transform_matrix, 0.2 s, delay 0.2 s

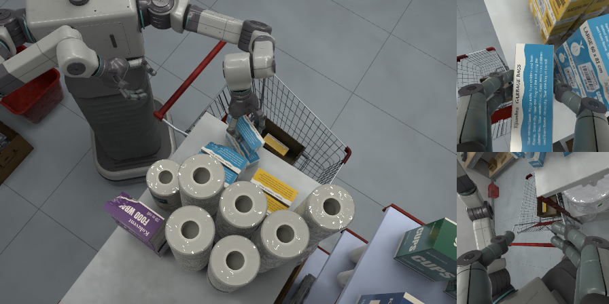R 361 172 1451, 2 70 -71, 56 -60 -58, 53, tips 0 -36 145, 12 35 147, -12 34 147. L 553 448 1398, 47 12 -88, 37 -93 7, 45, tips 0 31 145, 12 -31 146, -12 -30 147. Camera 1011 217 2592, -32 13 -94, 20 98 6
right matrix: 0.831 0.555 0.019 0.361 0.383 -0.598 0.704 0.172 0.402 -0.578 -0.710 1.451; gripper: 0.053; thumb: 0.000 -0.036 0.145; index: 0.012 0.035 0.147; middle: -0.012 0.034 0.147
left matrix: 0.805 0.366 0.466 0.553 0.354 -0.928 0.117 0.448 0.475 0.071 -0.877 1.398; gripper: 0.045; thumb: 0.000 0.031 0.145; index: 0.012 -0.031 0.146; middle: -0.012 -0.030 0.147

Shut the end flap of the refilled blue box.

right matrix: 0.831 0.556 0.019 0.361 0.383 -0.598 0.704 0.172 0.402 -0.578 -0.710 1.451; gripper: 0.054; thumb: 0.000 -0.036 0.146
left matrix: 0.830 0.278 0.483 0.565 0.245 -0.960 0.132 0.447 0.500 0.009 -0.866 1.396; gripper: 0.030; thumb: 0.000 0.021 0.143; index: 0.012 -0.023 0.145; middle: -0.012 -0.022 0.145
